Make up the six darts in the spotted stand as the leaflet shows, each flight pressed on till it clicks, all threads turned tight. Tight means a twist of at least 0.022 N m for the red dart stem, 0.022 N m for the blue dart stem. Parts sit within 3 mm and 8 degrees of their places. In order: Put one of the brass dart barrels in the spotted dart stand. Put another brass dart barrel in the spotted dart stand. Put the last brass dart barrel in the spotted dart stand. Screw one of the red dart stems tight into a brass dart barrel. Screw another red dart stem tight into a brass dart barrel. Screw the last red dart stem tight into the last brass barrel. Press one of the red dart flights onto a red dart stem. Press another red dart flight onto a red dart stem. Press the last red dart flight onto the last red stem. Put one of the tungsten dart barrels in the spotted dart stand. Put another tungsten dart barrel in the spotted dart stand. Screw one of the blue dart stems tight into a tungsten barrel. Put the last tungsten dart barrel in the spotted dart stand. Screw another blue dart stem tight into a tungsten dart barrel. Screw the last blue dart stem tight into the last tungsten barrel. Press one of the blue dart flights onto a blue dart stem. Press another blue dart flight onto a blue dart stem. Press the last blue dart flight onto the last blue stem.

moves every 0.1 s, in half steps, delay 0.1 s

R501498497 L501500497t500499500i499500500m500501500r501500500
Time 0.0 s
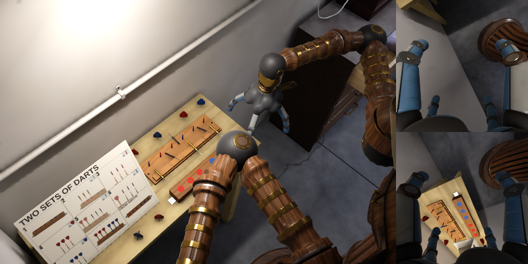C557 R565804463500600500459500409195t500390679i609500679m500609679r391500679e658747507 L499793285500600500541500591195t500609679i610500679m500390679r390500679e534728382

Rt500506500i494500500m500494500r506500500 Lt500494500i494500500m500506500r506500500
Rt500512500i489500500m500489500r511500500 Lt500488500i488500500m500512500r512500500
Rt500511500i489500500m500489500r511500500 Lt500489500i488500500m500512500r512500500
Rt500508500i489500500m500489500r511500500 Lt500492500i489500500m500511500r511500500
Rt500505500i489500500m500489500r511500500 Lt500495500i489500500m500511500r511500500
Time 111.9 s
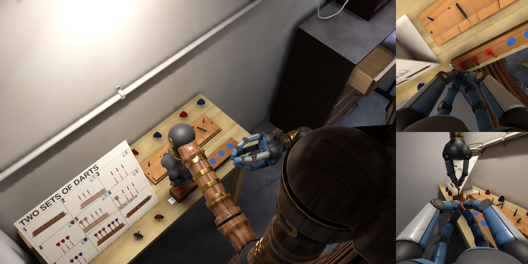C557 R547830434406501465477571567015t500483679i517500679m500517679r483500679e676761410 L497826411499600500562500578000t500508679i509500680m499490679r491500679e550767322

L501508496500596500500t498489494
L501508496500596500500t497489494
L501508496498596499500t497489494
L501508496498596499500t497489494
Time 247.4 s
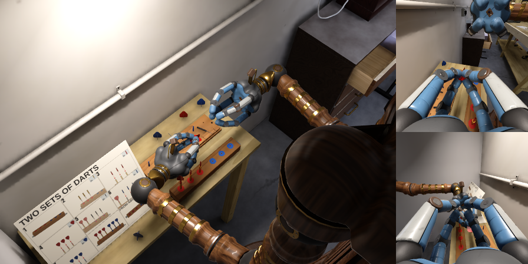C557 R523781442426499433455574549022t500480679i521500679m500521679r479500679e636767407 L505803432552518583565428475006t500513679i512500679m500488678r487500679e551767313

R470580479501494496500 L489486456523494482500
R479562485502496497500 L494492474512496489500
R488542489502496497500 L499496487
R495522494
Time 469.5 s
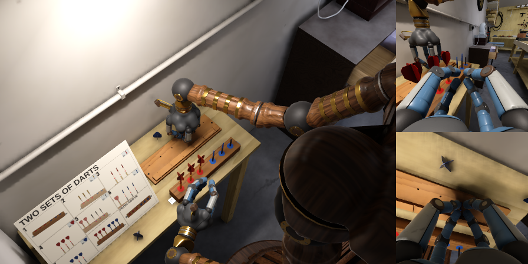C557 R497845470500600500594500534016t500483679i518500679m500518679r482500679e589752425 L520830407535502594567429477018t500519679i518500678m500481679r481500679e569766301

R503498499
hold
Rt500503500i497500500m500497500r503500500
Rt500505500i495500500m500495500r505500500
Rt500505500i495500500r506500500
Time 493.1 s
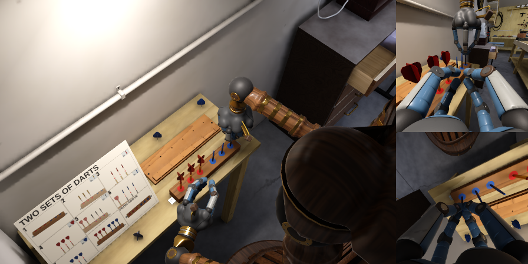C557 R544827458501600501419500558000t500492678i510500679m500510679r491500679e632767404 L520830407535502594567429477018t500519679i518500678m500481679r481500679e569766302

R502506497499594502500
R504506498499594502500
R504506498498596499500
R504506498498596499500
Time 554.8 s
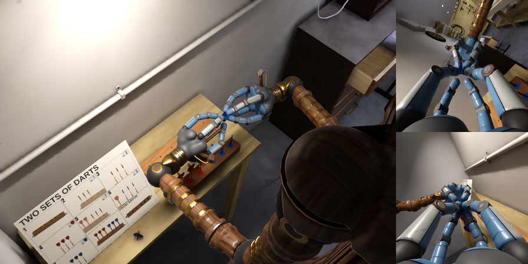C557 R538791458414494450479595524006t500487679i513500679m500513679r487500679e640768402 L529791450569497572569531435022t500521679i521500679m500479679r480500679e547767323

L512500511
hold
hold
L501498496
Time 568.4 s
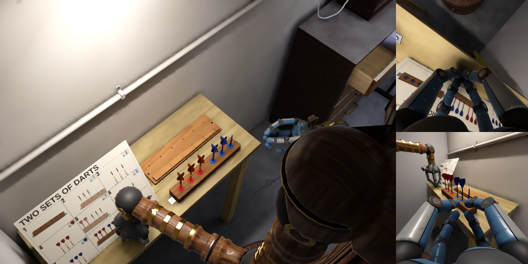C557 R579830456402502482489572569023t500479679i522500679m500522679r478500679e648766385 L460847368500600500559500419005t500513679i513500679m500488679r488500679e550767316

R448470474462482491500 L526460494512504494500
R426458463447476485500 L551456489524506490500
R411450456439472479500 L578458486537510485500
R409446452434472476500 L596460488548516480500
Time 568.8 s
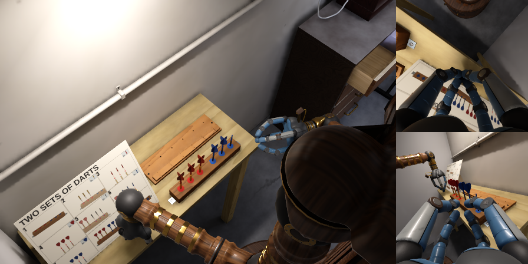C557 R566823450406502467488591540022t500480679i521500679m500521679r479500679e648766386 L468838367505599512557507418005t500513679i513500679m500488679r488500679e559767310

R407446452435470472500 L597456504554522479500e563494476
R405446451435470467500 L589452526558526479500
R403446454437470464500 L583448545560530481500
R404448456440472461500 L575444560559532482500
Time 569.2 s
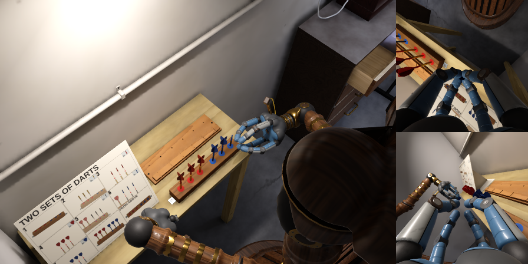C557 R545811438416501446507599490022t500480679i521500679m500521679r479500679e644767392 L489828371525585547545533417005t500513679i512500679m500488679r488500679e571766306

R418454460451476461500 L572444565557530481500
R435460464462480467500 L573444567558530479500
R455472474473486476500 L569444572559528478500
R474482485483490486500 L559444577559526478500
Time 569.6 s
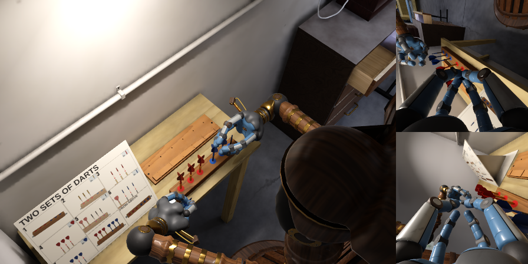C557 R528801430427500432537585461022t500479679i521500679m500521679r479500679e639767400 L505815387548555568534560428005t500513679i512500679m500488679r488500679e570766307

R489490495493496493500 L537450587556524475500
L516458593550522474500
R501500498 L500468585542516475500
L494476569531512480500
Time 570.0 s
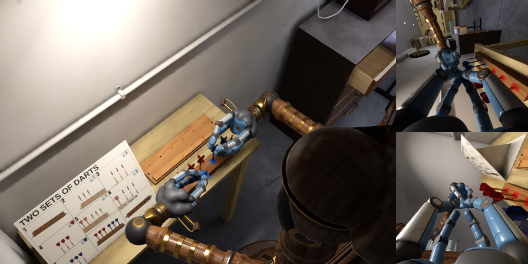C557 R526800429429501429542580458022t500480679i521500679m500521679r479500679e638767401 L513803406567517572536578449005t500513679i512500679m500488679r488500679e556767314

L496482548519506486500
L499488529511504491500
L501494513
L502498504503500499500
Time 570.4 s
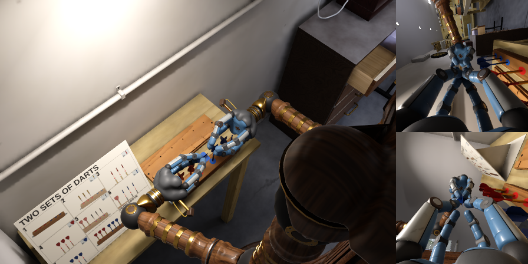C557 R526800429429501430542580458022t500480679i521500679m500521679r479500679e638767401 L512800415572500570542580457005t500513679i512500679m500488679r488500679e548767318

hold
L503500499500498500500
hold
L501498498
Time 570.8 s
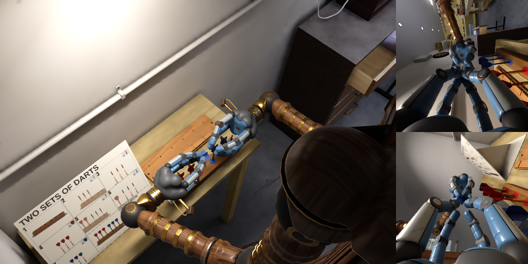C557 R526800429429501430542580458022t500480679i521500679m500521679r479500679e638767401 L512800415571500570542580458005t500513679i512500679m500488679r488500679e548767318

hold
hold
R503498499
L503498499i493501496m499508496
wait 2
R493498493
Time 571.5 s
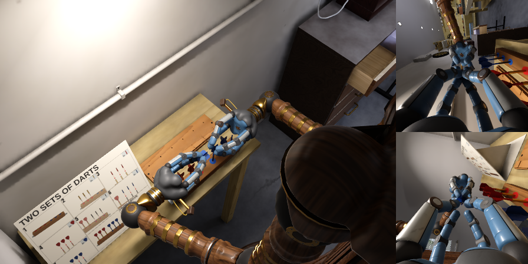C557 R526800429429501430542580458022t500480679i521500679m500521679r479500679e638767401 L512800416571500570542580458005t500513679i512501679m500488679r488500679e549767318

R484496484
R477498477
R476498471
R480498476
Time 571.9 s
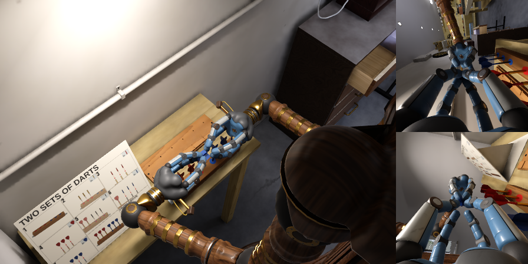C557 R521800425429500429542580458022t500480679i521500679m500521679r479500679e638767401 L512800416571500570542580458005t500513679i512501679m500488679r488500679e549767318

R485498483
R494500491
hold
hold
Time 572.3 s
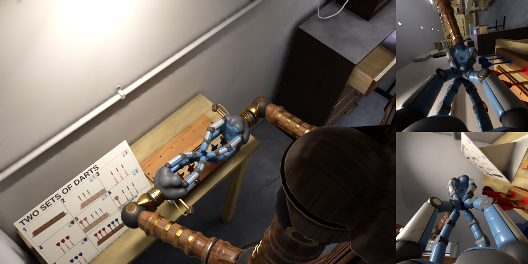C557 R519800422429500430542580458022t500480679i521500679m500521679r479500679e638767400 L512800415571500570542580458005t500513679i512501679m500488679r488500679e549767318

hold
Rt500503500i496500500m500497500r503500500
Rt500505500i494500500m500495500r505500500
Rt500505500i494500500m500495500r505500500
Rt500505500i494500499m500494500r506500500
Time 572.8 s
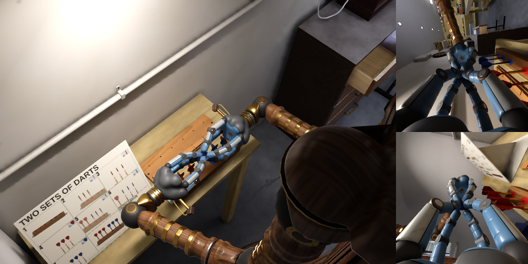C557 R519800423429501430542580458013t500484679i516500680m500517679r483500679e638767400 L512800415571500570542580458005t500513679i512501679m500488679r488500679e549767318

Rt500505500i494500499m500494500r506500500
Rt500505500i494500500m500494500r506500500
Rt500501499i499500499m500498499r502500499
Rt500504497i493500495m500492495r507500495
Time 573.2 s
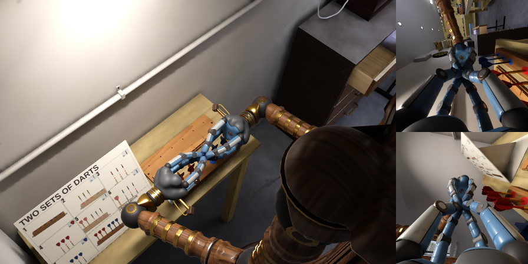C557 R519800423429501430542580458007t500487680i513500680m500514681r486500680e638767400 L512800415571500570542580458005t500513679i512501679m500488679r488500679e548767318

Rt500508495i488500492m500487492r513500492
Rt500511493i484500490m500484490r516500490
Rt500510494i485500491m500485491r515500491 Li493501496r507501496
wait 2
Rr514500492 L501500496t500497499i496501498m500504498r504500498
L499500494t500499500i500499500m500499500r500499500
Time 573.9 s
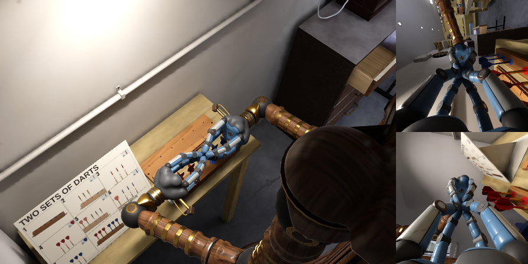C557 R519800422429501430542580458004t500488678i512500678m500512679r488500678e638767400 L512800416571500570542580458005t500513679i513501679m500488679r488501679e549767318

R503498499 Lt500501500i501500500r499500500
Lt500502500i502500500m500499500r499500500
Lt500503499i502501499m500498499r498500499
Lt500503499i503500499m500497499r497500499
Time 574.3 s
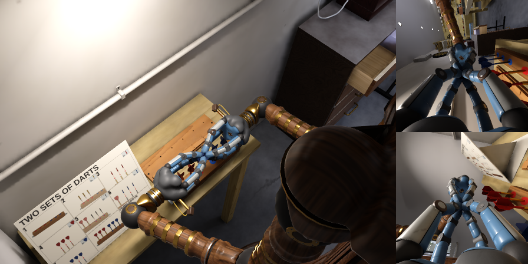C557 R519800422429501430542580458004t500488678i512500678m500512679r488500679e638767400 L512800415571500570542580458009t500515679i515500679m500486680r486500679e548767318

Lt500507500i507500500m500492500r492500500
Lt500505500m500493500
hold
Lt500501500r498500500
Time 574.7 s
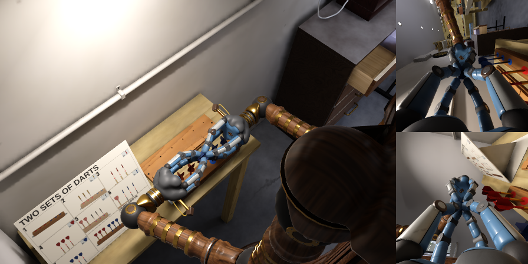C557 R519800423429501430542580458004t500488678i512500678m500512679r488500679e638767400 L511800415571500570542580458022t500521678i521501679m500479679r479500679e548767318

hold
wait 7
R507494507505500493500 L496498492
R513490516513500485500 L490496483
R524482532525500471500 L489490473496496495500
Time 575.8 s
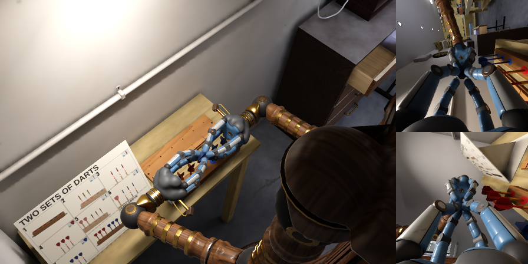C557 R520799424429505430545580460004t500488678i512500678m500512679r488500679e639767399 L511800414571500570542580458024t500522679i522501679m500478679r478500679e548767318

R534478543535500461500 L501484467487490486500e526502469
R540480552539500454500 L535486471477480467500e565500441
R542486556540500452500 L568488472463470445500
R544490560544502450500 L578508471455466428500
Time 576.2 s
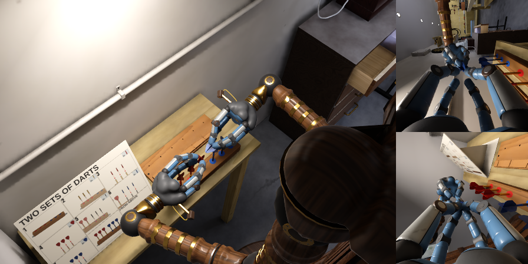C557 R527797434436543436568570479004t500488678i512500678m500512679r488500679e639767399 L513797409564499577558567453024t500522679i522501679m500478679r478500679e561767306

R544492562548504445500 L567534481458468417500
R540502562549504444500 L546562490461470412500
R533516557550504445500 L526584494462470411500
R529532547549504447500 L515590496466472413500
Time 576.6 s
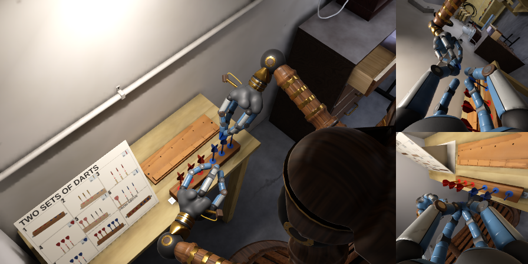C557 R538799448460583460591542496004t500488678i512500678m500512679r488500679e635767404 L525807406542495591591502458024t500522679i522501679m500478679r478500679e577764296

R524546536548506448500 L516588494468474417500
R519548525545504453500 L516574494471478429500
R516542516538502463500m501486492r514499492 L516560494478482444500
R509534508526502477500 L509542497486486461500
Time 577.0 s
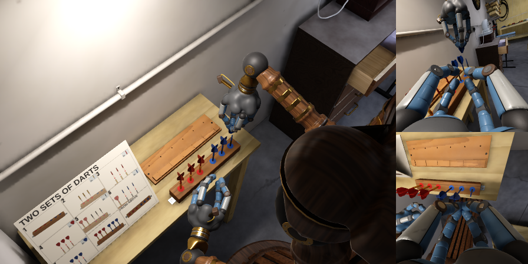C557 R543809457492599491600508500004t500488678i512500678m500512679r488500679e631767405 L527825405523498597580443480024t500522679i522501679m500478679r478500679e582762295

R505528503 L507526497491492474500
R503518499 L503512499495496487500
L503504499
R501500498
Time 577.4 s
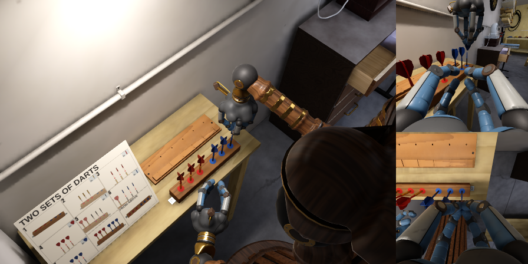C557 R545814458499600499600500500004t500488678i512500678m500512679r488500678e631767405 L528830405518501598569429488024t500522679i522501679m500478679r478500679e583762295

hold
hold
R498502499502504497500
R496506499505508496500
R497508498504506498500
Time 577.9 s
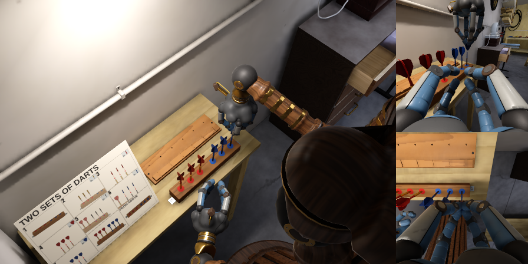C557 R544814458501600500600499498004t500488678i512500678m500512679r488500678e630767405 L528830405518501598570429488024t500522679i522501679m500478679r478500679e583762295

R499506497
R501506498
R503506499
R503504499
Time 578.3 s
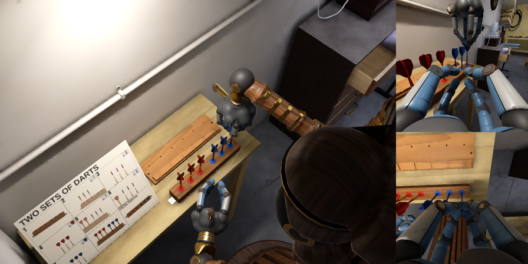C557 R544816458502600501600498496004t500488678i512500678m500512679r488500678e630767405 L528830405518501598570429488024t500522679i522501679m500478679r478500679e583762295

R503504499
hold
hold
R501508498
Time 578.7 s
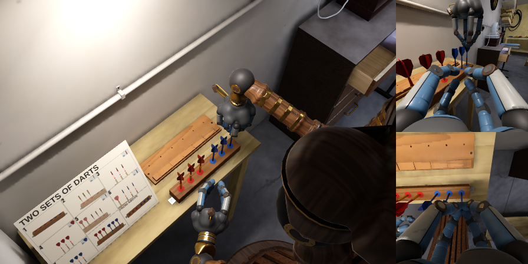C557 R544816458501600501600499496004t500488678i512500678m500512679r488500678e631767405 L528830405518501598570429488024t500522679i522501679m500478679r478500679e583762295

R501512498
R504516498
R504516498
R503516499
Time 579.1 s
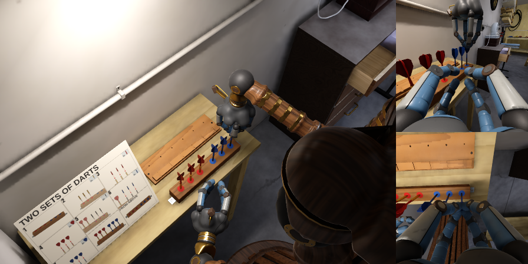C557 R544818458501600501600499496004t500488678i512500678m500512679r488500678e631767405 L528830405518501598570429488024t500522679i522501679m500478679r478500679e583762295

R503512499
R504512498
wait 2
R504506498t500505498i493499496m500493496r507499497
R504500498498500499500t500499500i499500500m500499500r501500500
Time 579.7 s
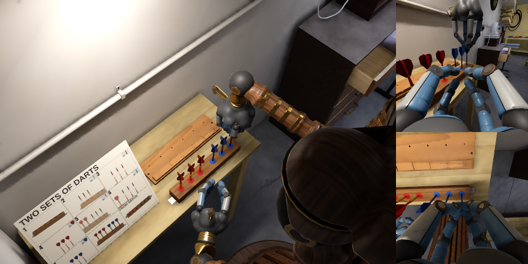C557 R543819458501600501600499496003t500488678i512500678m500512678r488500678e631767405 L528830405518501598570429488024t500522679i522501679m500478679r478500679e583762295

Ri501500500m500501500r499500500
Rt500499499i501500499m500502499r499500499
Rt500498499i502500499m500502499r498500499
Rt500497500i503500500m500503500r497500500
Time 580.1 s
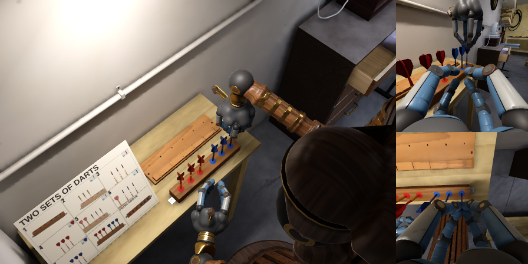C557 R544818458502600501600498496007t500487678i513500678m500513678r487500678e631767405 L528830405518501598570429488024t500522679i522501679m500478679r478500679e583762295

Rt500490501i510500501m500510501r490500501
Rt500491501i511500501m500510501r489500501
R501498498i507500501r492500501
Rm500503500r497500500
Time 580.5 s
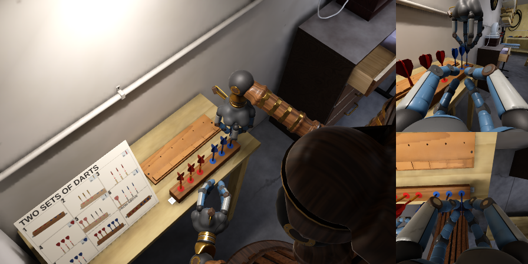C557 R544819458502600501600498496025t500477679i523500678m500522679r478500679e631767405 L528830405518501598570429488024t500522679i522501679m500478679r478500679e583762295

R501496498
R500486500502500501500
R502472501503500502500
R513456502508502510500
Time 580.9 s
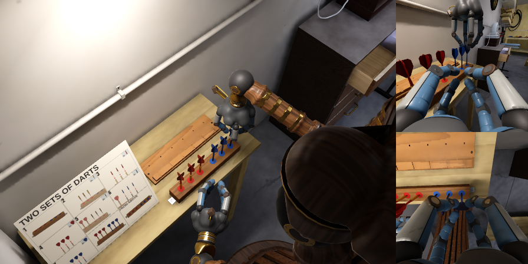C557 R543817458501600502600499496028t500476679i524500679m500524679r476500679e631767405 L528830405518501598570429488024t500522679i522501679m500478679r478500679e583762295

R527448504514502519500
R544446504522502528500
R553448505529502535500
R551454506532500532500
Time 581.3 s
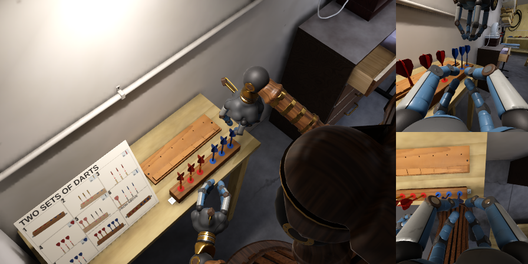C557 R549806460485598514599516495028t500476679i524500679m500524679r476500679e645767391 L528830405518501598570429488024t500522679i522501679m500478679r478500679e583762295

R544462506532500524500
R531472504525500517500
R519482504516500511500
R509492501
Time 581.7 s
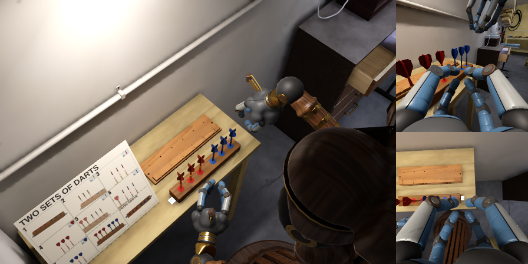C557 R557798462469589533595532500028t500476679i524500679m500524679r476500679e659764378 L528830405518501598570429488024t500522679i522501679m500478679r478500679e583762295

hold
hold
hold
hold
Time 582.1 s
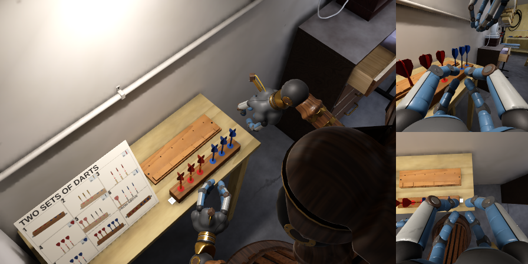C557 R557797462468588535594533501028t500476679i524500679m500524679r476500679e660764377 L528830405518501598570429488024t500522679i522501679m500478679r478500679e583762295

hold
hold
hold
hold
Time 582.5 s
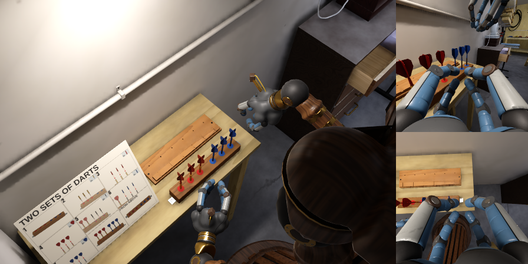C557 R557797462468588535594533501028t500476679i524500679m500524679r476500679e660764377 L528830405518501598570429488024t500522679i522501679m500478679r478500679e583762295

hold
hold
hold
hold
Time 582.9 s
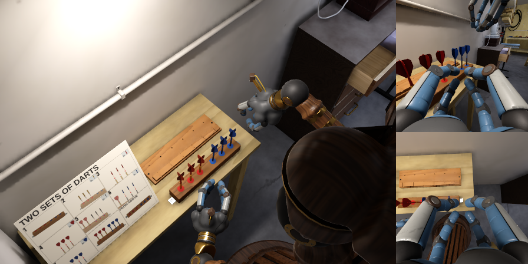C557 R557797462468588535594533501028t500476679i524500679m500524679r476500679e660764377 L528830405518501598570429488024t500522679i522501679m500478679r478500679e583762295

done
